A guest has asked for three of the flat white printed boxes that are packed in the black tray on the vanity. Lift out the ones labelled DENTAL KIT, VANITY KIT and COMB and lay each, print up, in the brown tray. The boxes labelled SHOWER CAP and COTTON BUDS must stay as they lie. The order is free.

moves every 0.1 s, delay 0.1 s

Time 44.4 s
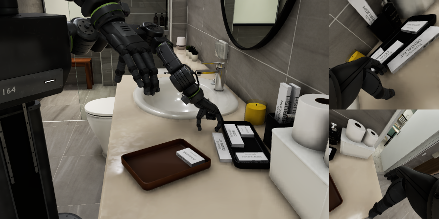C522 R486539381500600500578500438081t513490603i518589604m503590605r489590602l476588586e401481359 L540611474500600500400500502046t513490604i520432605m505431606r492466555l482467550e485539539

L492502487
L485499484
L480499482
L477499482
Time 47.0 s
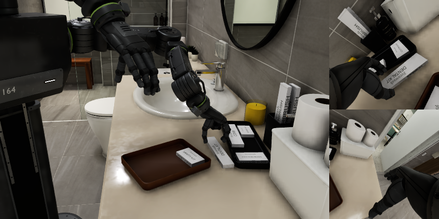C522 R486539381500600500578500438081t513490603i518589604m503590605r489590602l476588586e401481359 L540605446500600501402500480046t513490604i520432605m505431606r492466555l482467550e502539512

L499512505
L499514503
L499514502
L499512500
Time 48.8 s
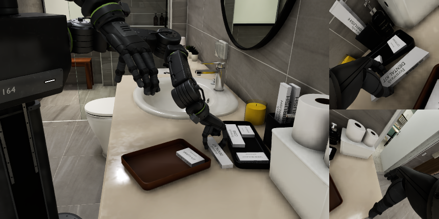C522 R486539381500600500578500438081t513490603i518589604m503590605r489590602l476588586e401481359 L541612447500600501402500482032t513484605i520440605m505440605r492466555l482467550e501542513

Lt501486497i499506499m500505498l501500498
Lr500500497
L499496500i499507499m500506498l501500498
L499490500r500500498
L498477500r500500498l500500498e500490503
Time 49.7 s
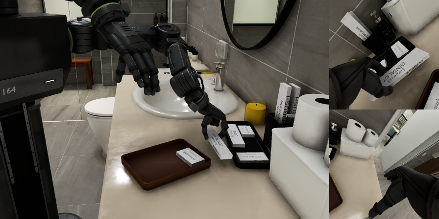C522 R486539381500600500578500438081t513490603i518589604m503590605r489590602l476588586e401481359 L537600446500600500401500487030t513483604i520440605m506440605r492466550l482467545e501534515

L450490486500523500500e498490508
L453496486500525500500e497496507
L458499486500527501500r500499499l500499499
L462499487500527501500
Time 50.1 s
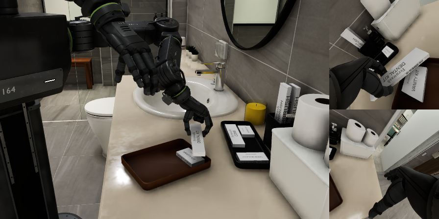C522 R486539381500600500578500438081t513490603i518589604m503590605r489590602l476588586e401481359 L522598441501600500401501513030t513483604i520440605m506440605r492466548l482466544e500532517

L465500487500527501500
L467499488500526500500
L468500488500526500500t500488498r499499499
L469500488500526500500
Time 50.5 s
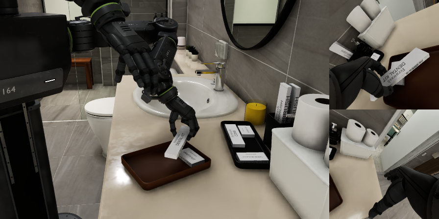C522 R486539381500600500578500438081t513490603i518589604m503590605r489590602l476588586e401481359 L512598437501600500409500541030t513483604i520440605m506440605r492465548l482465543e499532520

L469500488500526501500
L470503489499526501500
L474508490499525500500
L480513493499521500500
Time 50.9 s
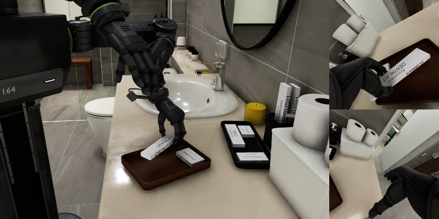C522 R486539381500600500578500438081t513490603i518589604m503590605r489590602l476588586e401481359 L503599434500600500424500566030t512483604i520441605m506440605r491465547l482465543e498533521

L488517495500515500500
L494516498500510500500
L497511499
hold
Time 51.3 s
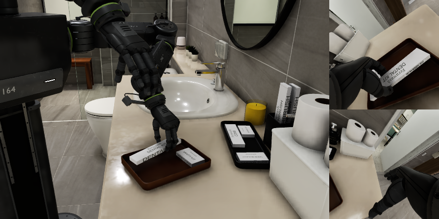C522 R486539381500600500578500438081t513490603i518589604m503590605r489590602l476588586e401481359 L500604433500600500435500576030t512483604i520441605m506440605r491465547l482465543e498535521

hold
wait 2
Lt502488498i500506499m499506499r500499500
hold
hold
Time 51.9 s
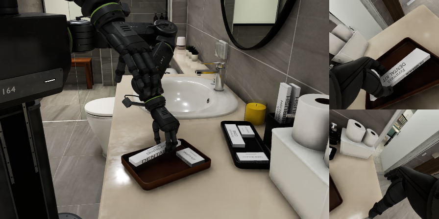C522 R486539381500600500578500438081t513490603i518589604m503590605r489590602l476588586e401481359 L500604433500600500435500576030t512483604i520440606m505440605r491464547l482465543e498535521

L499502500
L498506500
L498511500
L498514501500499500500
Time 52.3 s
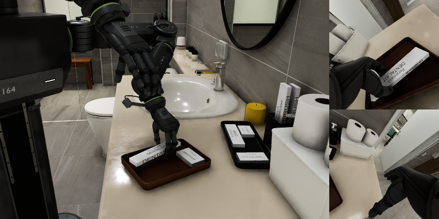C522 R486539381500600500578500438081t513490603i518589604m503590605r489590602l476588586e401481359 L500606433500600500435500576030t513483604i520440606m505441606r491464547l482465543e499536520

L498514501
L499512501
L498508500
hold
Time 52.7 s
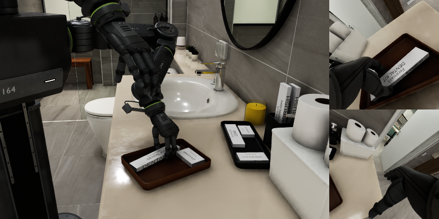C522 R486539381500600500578500438081t513490603i518589604m503590605r489590602l476588586e401481359 L500610433500600500434500575030t513483604i520440606m505441606r491464547l482465543e499538519

hold
L499500500
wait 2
Lt500494499i500503499m500503499
Lt500499500i499500500m500501500
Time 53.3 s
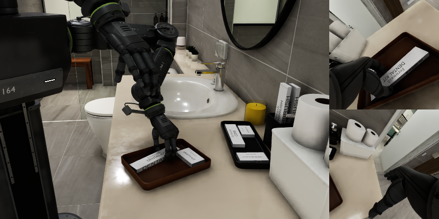C522 R486539381500600500578500438081t513490603i518589604m503590605r489590602l476588586e401481359 L500611433500600500434500575030t513484604i520440606m505441605r491464547l482465543e499538519

Lt500501500i500499500m500499500
Lt500501500i500498500m500498500
Lt500502500i500497500m500497500
Lt500503500i500497500m500496500
Lt500506500i500492500m500492500r500502502l500500501
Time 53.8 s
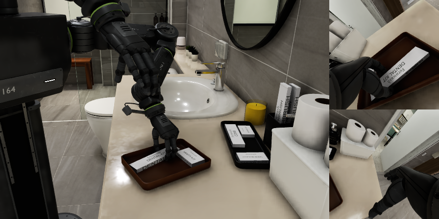C522 R486539381500600500578500438081t513490603i518589604m503590605r489590602l476588586e401481359 L500611433500600500434500575035t513486605i520438605m505438605r491464547l482465543e499538519

Lt500506500i500492500m500492500r500502503l500502504
Lt500506500i500493500m500493500r500502506l500501503
Lt500505500
L499496500i500499500l501501503
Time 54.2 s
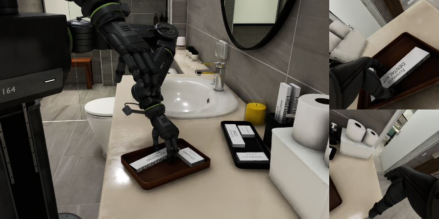C522 R486539381500600500578500438081t513490603i518589604m503590605r489590602l476588586e401481359 L500611433500600500434500575048t513490605i520430605m505430605r491466553l481466546e499538519

L499489500t500501500i500501500m501500500r500500503l501501504
L502478502500499500500t500495500m500502500
L508466505500496500500t500489499i500504500m500504499r500499500l500499500
L520464511500491500500t500485498i500506499m500506499r500500497l501500498
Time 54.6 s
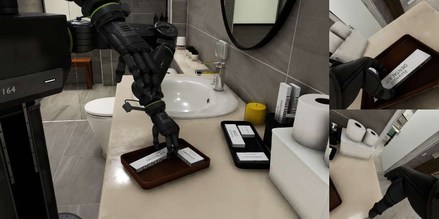C522 R486539381500600500578500438081t513490603i518589604m503590605r489590602l476588586e401481359 L501605433500600500433500575043t513487605i520431605m505431605r491466555l482467550e498536521

L535474518500484500500t499500500i500501500m500501500r500500501l500500501e492488516
L548486524500479500500t500506501i500499500r500500501l500500501
L555495528500475500500
L558498529500474499500
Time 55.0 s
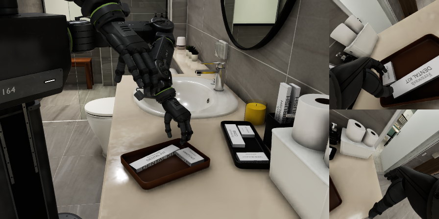C522 R486539381500600500578500438081t513490603i518589604m503590605r489590602l476588586e401481359 L514599440499600500420500560041t513487605i520433605m505433605r491466555l482467550e495533527

L558499530500474499500t500502500
L560499530501474499500
L561499530501474499500
L564499529501475499500
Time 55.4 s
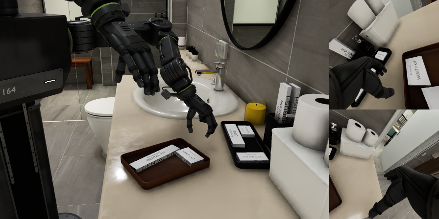C522 R486539381500600500578500438081t513490603i518589604m503590605r489590602l476588586e401481359 L533599449499600500406499535043t513489605i520433605m505433605r491466555l482467550e494533528

L567499528500477499500e509497488
L567501525500480499500e510496483
L564505522500483499500
L550510516500486499500
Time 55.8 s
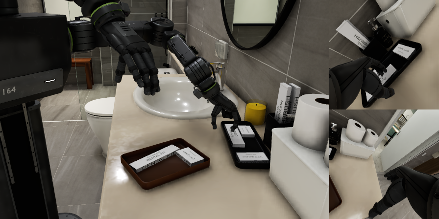C522 R486539381500600500578500438081t513490603i518589604m503590605r489590602l476588586e401481359 L554600458499600500401499512043t513489605i520433605m505433605r491466555l482467550e497532524

L531515509500490499500
L514515504501493499500
L504510501
hold
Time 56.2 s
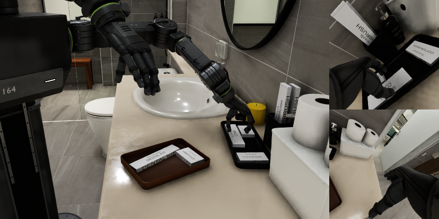C522 R486539381500600500578500438081t513490603i518589604m503590605r489590602l476588586e401481359 L563604460499600500400499503043t513489605i520433605m505433605r491466555l482467550e499533520

L499501500500500499500
hold
hold
hold
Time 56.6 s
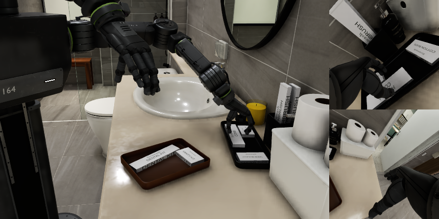C522 R486539381500600500578500438081t513490603i518589604m503590605r489590602l476588586e401481359 L563605460500600500400500503043t513489605i520433605m505433605r491466555l482467550e499534520

hold
L500504499
L501509498
L501511498
L500510499
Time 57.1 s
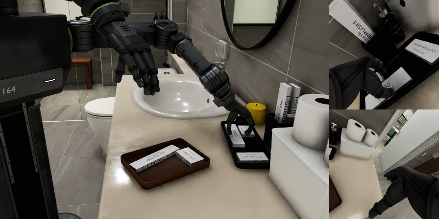C522 R486539381500600500578500438081t513490603i518589604m503590605r489590602l476588586e401481359 L563607460500600500400500503043t513489605i520433605m505433605r491466555l482467550e499534519

L501506500
L502502500
L504502500
L505501500
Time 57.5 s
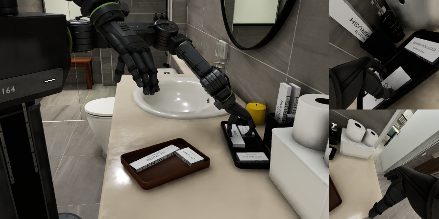C522 R486539381500600500578500438081t513490603i518589604m503590605r489590602l476588586e401481359 L564608459500600500400500503045t512490605i520433605m505433605r491466555l482467550e500535518

L504498500
L502496500t501496500
L500495500
Lt501496499
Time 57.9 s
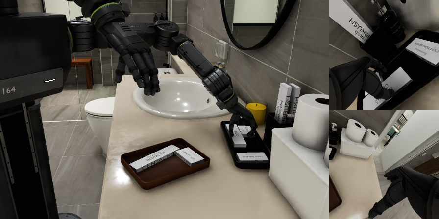C522 R486539381500600500578500438081t513490603i518589604m503590605r489590602l476588586e401481359 L565608460500600500400500503044t513489605i520433605m505433605r491466555l482467550e500535517

hold
Lt500501500
hold
hold
hold
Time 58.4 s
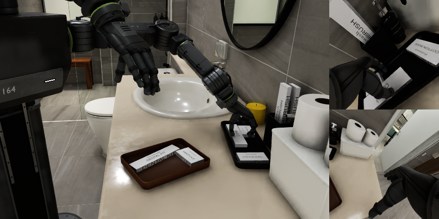C522 R486539381500600500578500438081t513490603i518589604m503590605r489590602l476588586e401481359 L565607460500600500400500503044t513489604i520433605m505433605r491466555l482467550e500535518

L495499501500498500500
L492499501500497500500
L492503501500497500500
L494507500
L496510500
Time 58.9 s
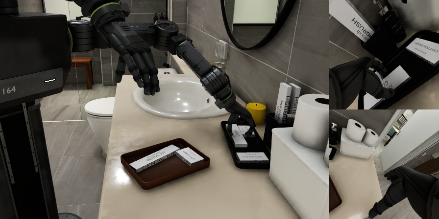C522 R486539381500600500578500438081t513490603i518589604m503590605r489590602l476588586e401481359 L563608460500600500400500500044t513489604i520433605m505433605r491466555l482467550e500535518

L498509500
L498506500
hold
hold
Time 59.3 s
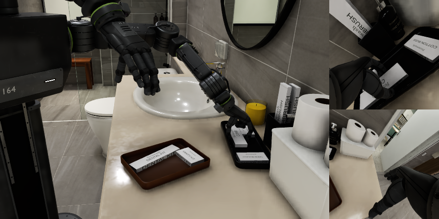C522 R486539381500600500578500438081t513490603i518589604m503590605r489590602l476588586e401481359 L563611460500600500400500500044t513489604i520433605m505433605r491466555l482467550e500536517

hold
Lt500497500i500503500m500502500
Lt500495500i500505500m500505500
L499499500
Lt500495500i500505500m500505500
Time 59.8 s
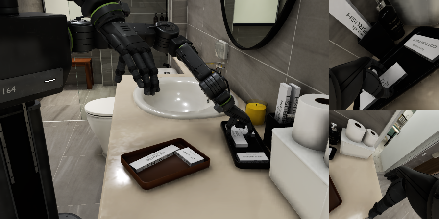C522 R486539381500600500578500438081t513490603i518589604m503590605r489590602l476588586e401481359 L563611460500600500400500500038t513486605i520435605m505435605r491466555l482467550e500536517

Lt500498500i500501500m500501500
Lt500493499i500503500m500502500r500500499l500500499
Lt501488498i499504499m500504499r500500497l500500498
Lt501487498i499505499l501500498
L499499500t501487498i499507499m500506499l501499498
L499493500m500507498r500500498l501499498
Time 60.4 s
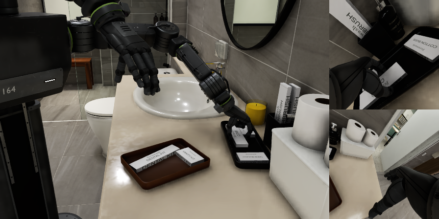C522 R486539381500600500578500438081t513490603i518589604m503590605r489590602l476588586e401481359 L563611460500600500400500500035t513484604i520436605m505437605r492466552l482467547e500536517

L499486500r500500498
L497472499r500500498l500500498
L493463497500501500500e497487509
L477465490500506500500t500487498r500500498l500500498e495488513
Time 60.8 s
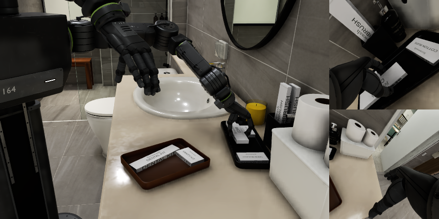C522 R486539381500600500578500438081t513490603i518589604m503590605r489590602l476588586e401481359 L563604460500600500400500500035t513485605i520437605m506437605r492466550l482466545e499534519

L460473482500510500500e493491513
L446485474500515500500e494496512
L439492469500518500500m499506499r500499498l500499499e496499509
L438497464500521500500e499500502
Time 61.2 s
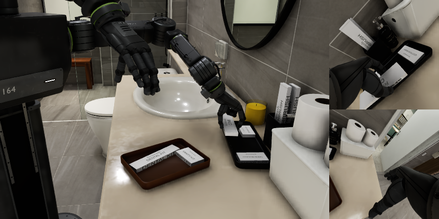C522 R486539381500600500578500438081t513490603i518589604m503590605r489590602l476588586e401481359 L549598453501600500401501513035t513485605i520437605m505437605r492466548l482466544e497532524

L439499461500522501500e503500495
L441499458500524501500e506500489
L442500456500524501500e509499483
L443500454500525500500e511499478
